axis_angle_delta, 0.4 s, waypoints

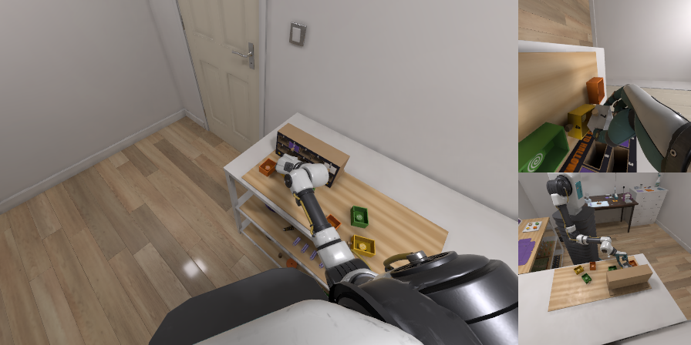R 547 -314 80, 55 -43 -72, 63 78 2, 30, tips 14 16 124, 15 77 125, 7 45 63, -10 43 56, -22 42 51. Base. Camera 63 -28 745, 59 -19 -78, -31 -95 0

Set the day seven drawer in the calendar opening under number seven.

position: 3.2 1.0 -0.6; rotation: -0.01 0.05 -1.00 19.0; gripper: 1.5; thumb: 0.1 1.5 -0.2; index: 0.1 -1.5 -0.2; middle: 0.0 -0.1 0.0; ring: 0.0 -0.1 0.0; little: 0.0 0.0 0.0
base: 0.0 0.0 0.0
